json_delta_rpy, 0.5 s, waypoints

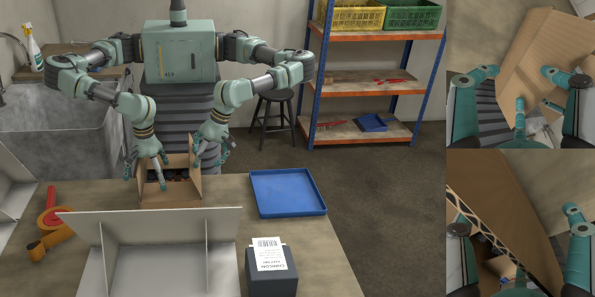R 506 -93 962, 1 6 -100, -87 -50 -4, 142, tips 0 -82 146, 71 41 146, -71 42 147. L 505 74 1014, 0 -34 -94, 87 -46 17, 78, tips 0 46 146, 41 -24 146, -41 -25 147. Base. Camera 1539 57 1695, -85 7 -53, 8 100 0

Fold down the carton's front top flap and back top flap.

{"right": {"position": {"x": -2.0, "y": 0.2, "z": 2.0}, "rotation": {"roll": -0.4, "pitch": -0.3, "yaw": -0.1}, "thumb": {"thumb_x": 0.0, "thumb_y": 0.6, "thumb_z": 0.3}, "index": {"index_x": 0.0, "index_y": -0.1, "index_z": 0.1}, "middle": {"middle_x": 0.2, "middle_y": -1.2, "middle_z": 0.0}}, "left": {"position": {"x": -1.2, "y": -42.0, "z": -50.0}, "rotation": {"roll": -0.1, "pitch": 0.0, "yaw": -0.6}, "grip": 0.57, "thumb": {"thumb_x": 0.0, "thumb_y": 4.0, "thumb_z": 1.4}, "index": {"index_x": 0.3, "index_y": -0.2, "index_z": 0.0}, "middle": {"middle_x": -1.1, "middle_y": 0.9, "middle_z": 0.1}}, "base": {"forward": -0.7, "left": 0.8, "turn_left": 0.0}}
